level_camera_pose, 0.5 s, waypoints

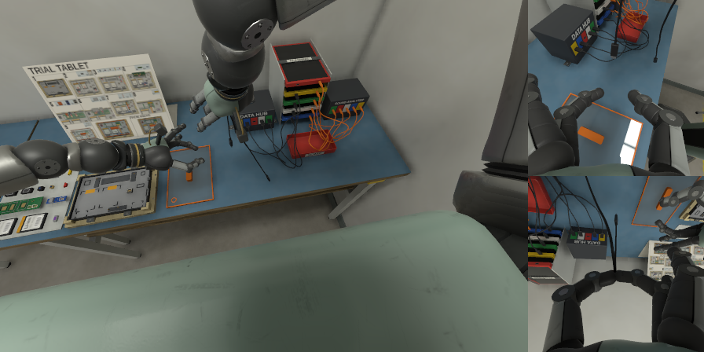R -87 328 364, -22 83 51, -92 0 -40, 0, tips 0 -9 130, 23 78 145, 0 6 132, -23 77 145. L -211 485 342, 69 58 43, 51 4 -86, 34, tips 0 27 145, 23 -102 129, 0 -25 147, -23 -102 129. Base. Camera 659, 0 88 48, 100 0 0
R478582341478583551408500460000t500500500i500500500m500500500r500500500 L447621335569558543551504414034t500500500i500500500m500500500r500500500 B500500500

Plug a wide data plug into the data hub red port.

R478583341t500506496m500490494 L457626341570557544553500415034
